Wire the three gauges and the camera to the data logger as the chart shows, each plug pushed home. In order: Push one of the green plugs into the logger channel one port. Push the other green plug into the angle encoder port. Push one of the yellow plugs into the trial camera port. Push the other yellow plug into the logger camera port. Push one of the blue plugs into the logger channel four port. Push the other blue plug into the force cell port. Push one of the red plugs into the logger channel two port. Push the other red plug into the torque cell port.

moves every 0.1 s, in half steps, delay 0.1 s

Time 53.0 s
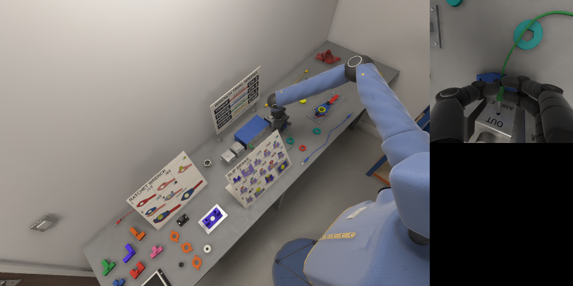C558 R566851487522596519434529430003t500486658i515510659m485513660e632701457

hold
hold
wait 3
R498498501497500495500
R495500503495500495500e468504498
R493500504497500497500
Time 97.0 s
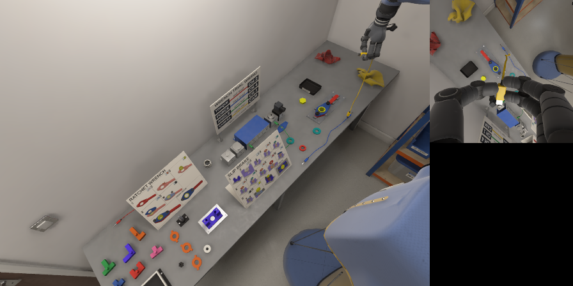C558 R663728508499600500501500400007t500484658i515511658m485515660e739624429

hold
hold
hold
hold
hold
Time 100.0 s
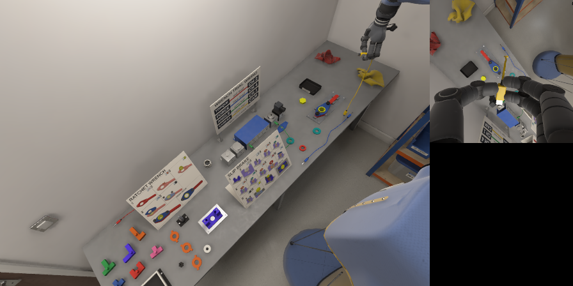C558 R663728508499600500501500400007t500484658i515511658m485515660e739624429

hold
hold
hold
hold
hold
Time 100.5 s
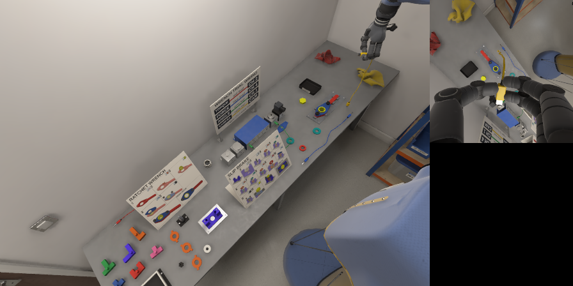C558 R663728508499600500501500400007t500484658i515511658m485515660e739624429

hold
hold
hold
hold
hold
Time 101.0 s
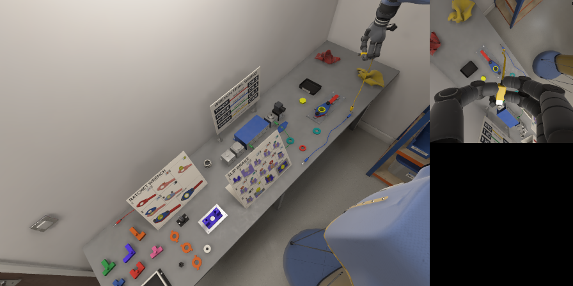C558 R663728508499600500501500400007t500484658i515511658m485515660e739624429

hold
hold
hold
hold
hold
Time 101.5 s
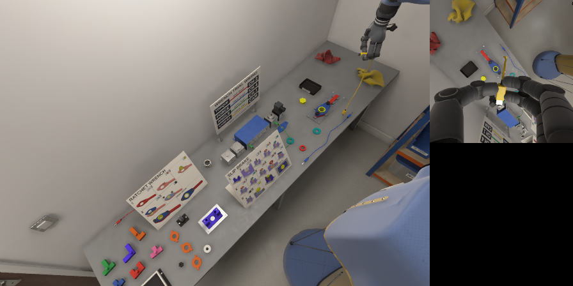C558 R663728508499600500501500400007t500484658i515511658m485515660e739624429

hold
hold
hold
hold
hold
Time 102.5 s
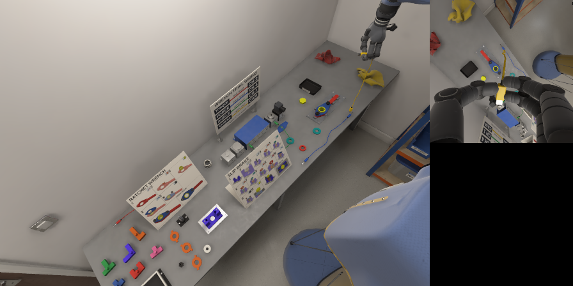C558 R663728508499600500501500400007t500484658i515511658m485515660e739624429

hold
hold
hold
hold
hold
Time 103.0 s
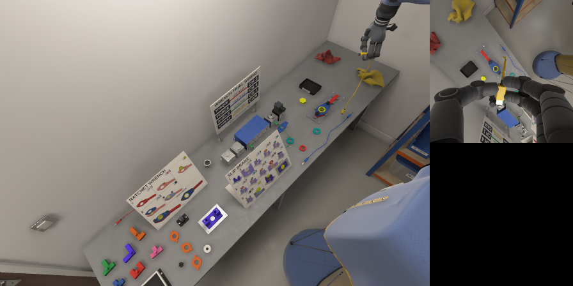C558 R663728508499600500501500400007t500484658i515511658m485515660e739624429

hold
hold
hold
hold
hold
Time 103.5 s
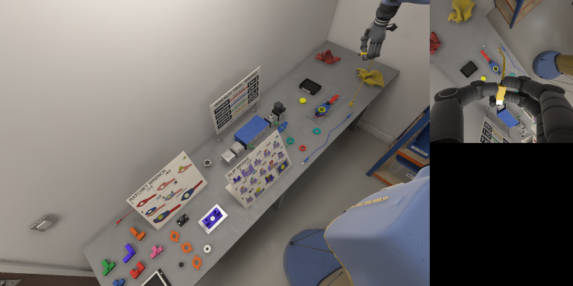C558 R663728508499600500501500400007t500484658i515511658m485515660e739624429

hold
hold
hold
hold
hold
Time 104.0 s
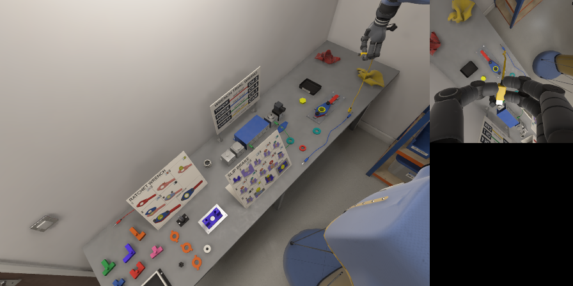C558 R663728508499600500501500400007t500484658i515511658m485515660e739624429

hold
hold
hold
hold
hold
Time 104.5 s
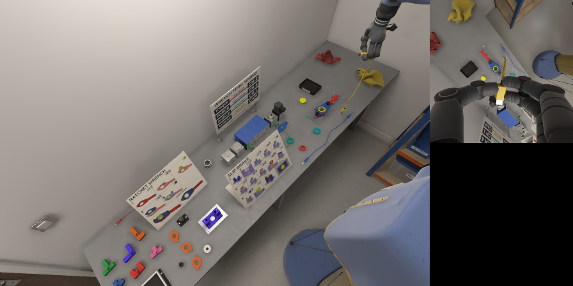C558 R663728508499600500501500400007t500484658i515511658m485515660e739624429

hold
hold
hold
hold
hold
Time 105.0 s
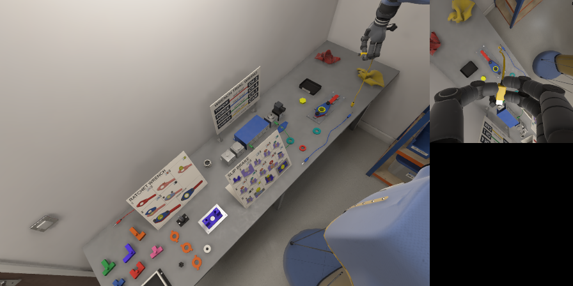C558 R663728508499600500501500400007t500484658i515511658m485515660e739624429

hold
hold
hold
hold
hold
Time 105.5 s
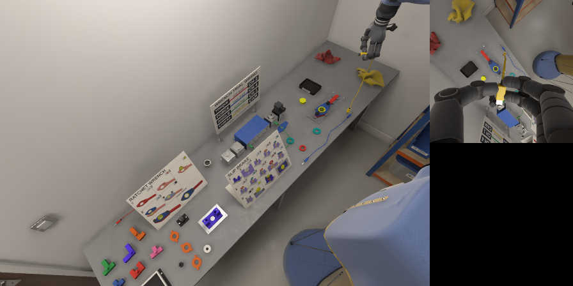C558 R663728508499600500501500400007t500484658i515511658m485515660e739624429

hold
hold
hold
hold
hold
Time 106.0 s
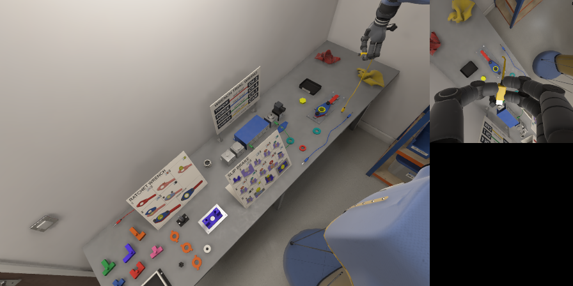C558 R663728508499600500501500400007t500484658i515511658m485515660e739624429

hold
hold
hold
hold
hold
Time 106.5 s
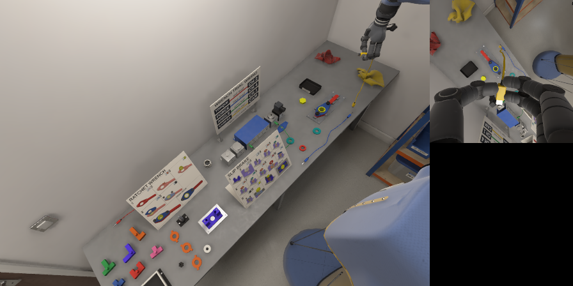C558 R663728508499600500501500400007t500484658i515511658m485515660e739624429

hold
hold
hold
hold
hold
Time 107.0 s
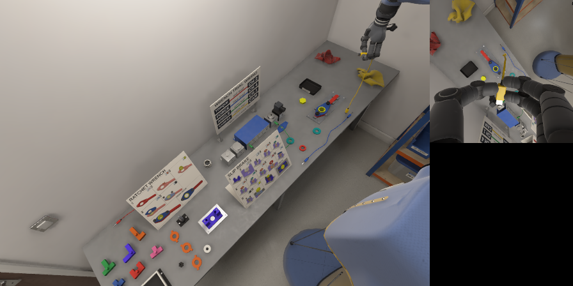C558 R663728508499600500501500400007t500484658i515511658m485515660e739624429

hold
hold
R503500505500498500500
R506506516
R514510528
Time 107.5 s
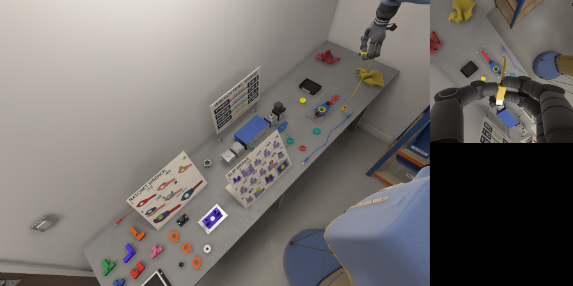C558 R664729510499600500502500400007t500484658i515511658m485515660e738625430

R524514537500498498500e491522520
R536516538e499530518
R547520536500498500500e506532516
R550520529e512532511
R548522522502498499500e512530509
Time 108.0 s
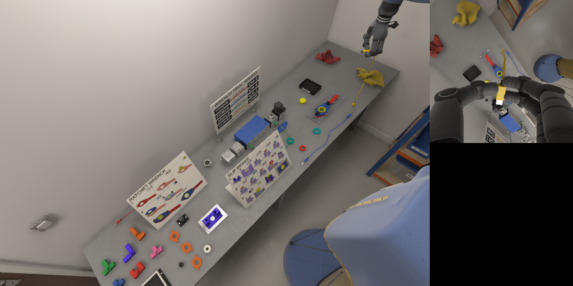C558 R673734520499600499503499400007t500484658i515511658m485515660e738630433

R536524513502496499500e508528510
R519524507
R503528505
R494530507500498498500
R494530509
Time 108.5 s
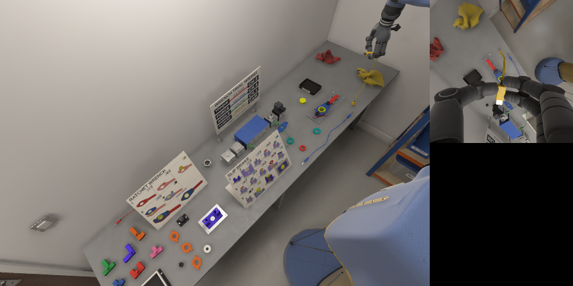C558 R679743524500600499505499400007t500484658i515511658m485515660e741636434

R494530507502498500500e495532519
R490526498502496500500e504540517
R483520487502494500500e501530513
R466524473502490500500
R450534463500486500500
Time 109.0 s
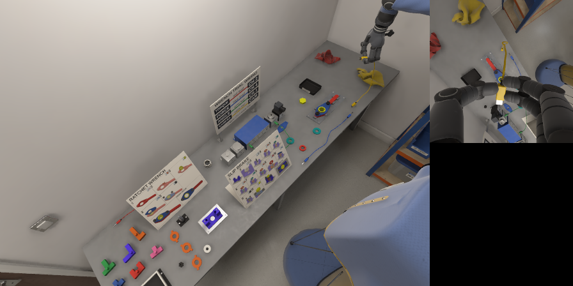C558 R675752523500600500511500401007t500484658i515511658m485515660e740642438

R435536455500486500500
R428536451500488500500
R427538447
R424538448500496502500e482536524
R421540451500500502500e474536529
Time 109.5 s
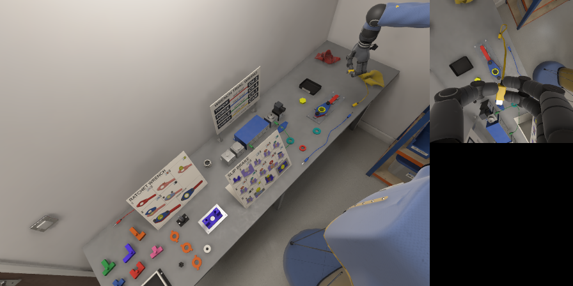C558 R658762512501600500520500402007t500484658i515511658m485515660e736645441

R419544455e462520528
R414544456501504502500
R412546455501508502500
R414546458500510502500
R417550463500512502500e436522531
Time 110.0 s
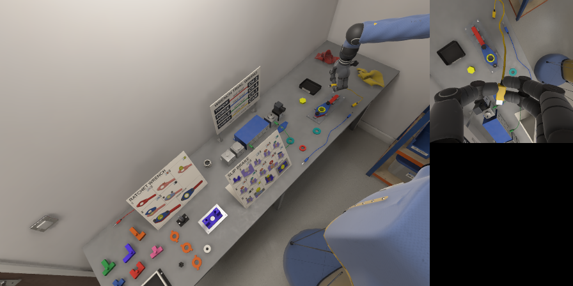C558 R634776500501600500515500401007t500484658i515511658m485515660e725651449

R419554469500516502500
R420556474500522502500
R422560481500526502500
R425564487501530502500
R428566490501534502500e430546526
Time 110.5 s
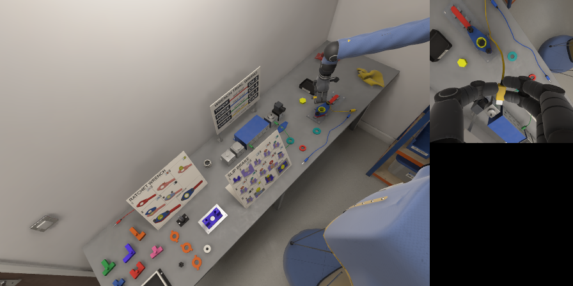C558 R612792494501600499496500400007t500484658i515511658m485515660e706658458

R429570495501536502500
R434572502501538502500
R438576509501540502500
R444580519502542500500
R447582522502542500500e433570512
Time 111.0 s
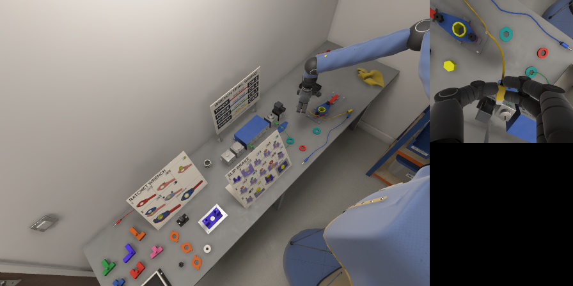C558 R593814495501600499460500408007t500484658i515511658m485515660e686673464

R455582522501538502500e440568508
R462578521501532502500
R473574516502522500500
R483570510502512500500
R490564508502506500500
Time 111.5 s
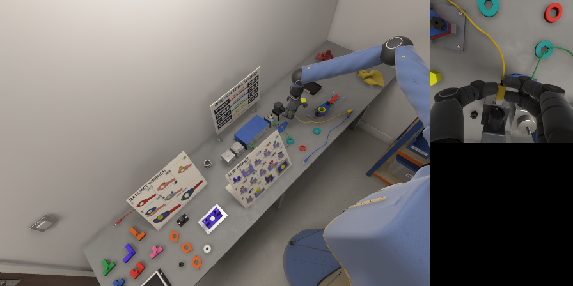C558 R582837500501600499435499424007t500484658i515511658m485515660e669691466

R494556507e472544497
R497544503e483534496
R500530502e488526497
R500514500e492518498
Re494506499
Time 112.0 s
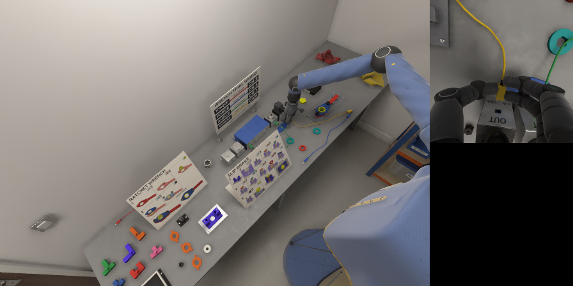C558 R581850502501600499434500425007t500484658i515511658m485515660e663701466

hold
hold
hold
R499498498
hold
hold
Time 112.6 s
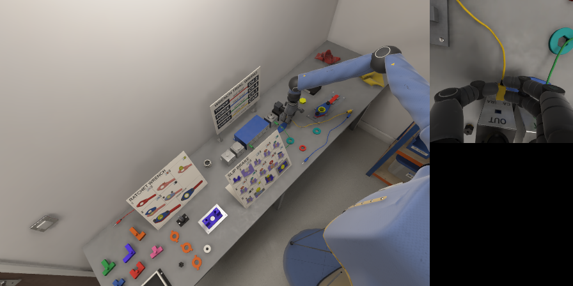C558 R581851502501600499434500425007t500484658i515511658m485515660e663701466

hold
R493496504500502500500
R485498511498502500500
R483498510497502497500
R485498509
R490496506500502498500
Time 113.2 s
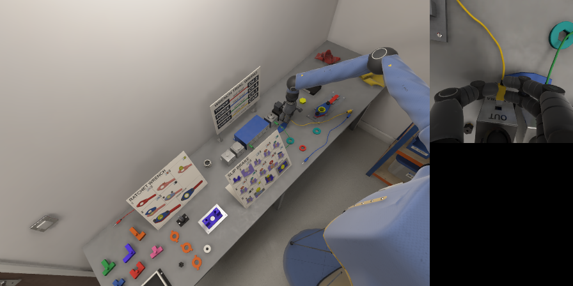C558 R578851504502600498433499426007t500484658i515511658m485515660e658702465

hold
hold
hold
hold
hold
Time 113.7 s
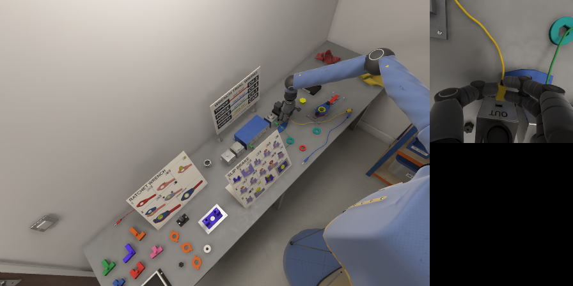C558 R578851505502600498432500426007t500484658i515511658m485515660e657703465

hold
hold
hold
R498498500
R495498503
R493500502
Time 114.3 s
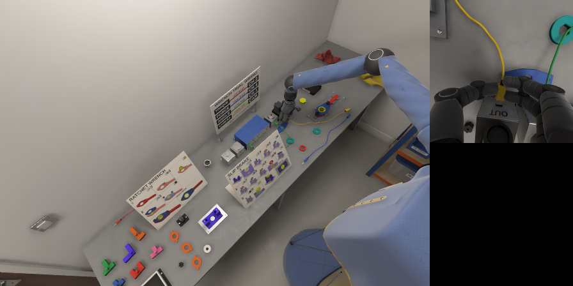C558 R577851506502600498432500426007t500484658i515511658m485515660e656703465

R493498502
R493496504
R490496506
R493496504
hold
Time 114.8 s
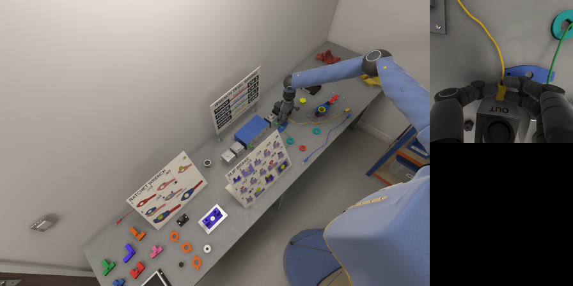C558 R576851507502600498432500426007t500484658i515511658m485515660e654704465

hold
R493496504501500502500
R487496509
R485494511503500503500
R484494513
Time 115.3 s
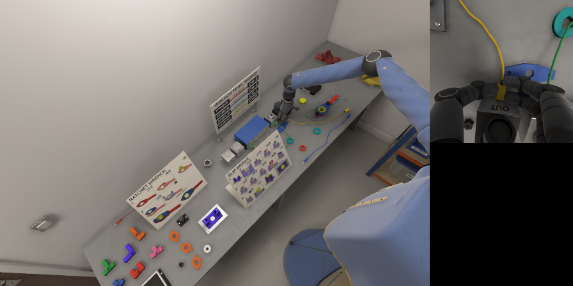C558 R575851508501600498432499426007t500484658i515511658m485515660e654704465

R487496509
R487494511
hold
hold
R493494504
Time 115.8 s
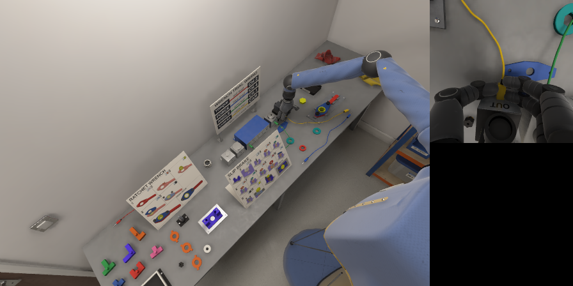C558 R574851509500600499433499426007t500484658i515511658m485515660e654704465

R496494499
R499496498
R499496496
hold
hold
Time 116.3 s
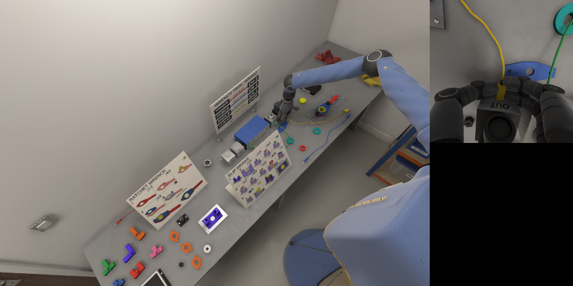C558 R574851508500600499432500426007t500484658i515511658m485515660e655704465

hold
Rt500516490i500489495m500485492
Rt500507495i500498498m500494496
Rt500497500i500507501m500503499
Rt500493501i500510502m500507500
Rt500493501i500511503m500507500
Rt500494500m500506500
Rt500498500i500503501
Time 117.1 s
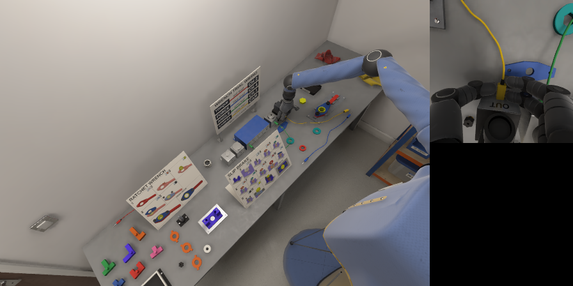C558 R574851508500600499432499426021t500477659i515521660m485521660e655704465

Rm500503500
R503490495t500501500i500499500
R507480489m500501501
R512460484m500498501
R517434480m500498500e530458505
